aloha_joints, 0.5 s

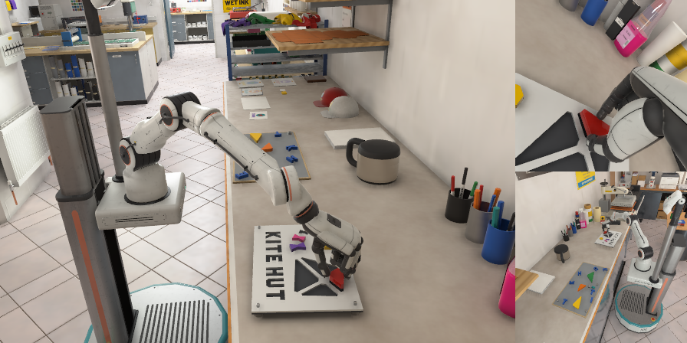R joints 51 49 61 19 50 -68, 635 -553 58, 1 -1 -100, 97 -25 1, 18, tips 21 38 177, 21 91 178, 10 64 88, -15 60 80, -31 59 73. Torso joints 530. Base. Camera 378 -1397 764, 6 90 -43, 100 -9 -4
[0.888, 0.858, 1.062, 0.332, 0.865, -1.185, 0.13, 0.021, 0.038, 0.177, 0.021, 0.091, 0.178, 0.010, 0.064, 0.088, -0.015, 0.060, 0.080, -0.031, 0.059, 0.073, 0.530, 0.000, 0.000, 0.000]

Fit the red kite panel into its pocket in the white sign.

[0.885, 0.867, 1.069, 0.342, 0.844, -1.180, 0.02, 0.022, 0.049, 0.175, 0.023, 0.082, 0.176, 0.010, 0.063, 0.089, -0.015, 0.060, 0.080, -0.031, 0.059, 0.073, 0.530, 0.000, 0.000, 0.000]
